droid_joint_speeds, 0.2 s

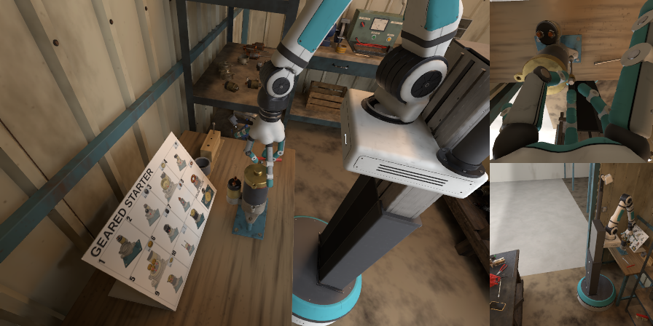R joints -25 16 138 0 26 165, 374 149 1030, 0 0 -100, -76 -65 0, 24, tips 0 -20 146, 113 -36 129, 12 16 146, -12 16 147, -113 -37 129. Torso joints 832. Camera 325 665 1498, 14 -70 -70, -96 -27 8

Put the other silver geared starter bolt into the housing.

[0.03, -0.26, 0.07, -0.02, 0.10, -0.10, 0.85, 0.000, 0.000, 0.000, 0.000, 0.000, 0.000, 0.000, 0.000, 0.000, 0.000, 0.000, 0.000, 0.000, 0.000, 0.000, 0.000]
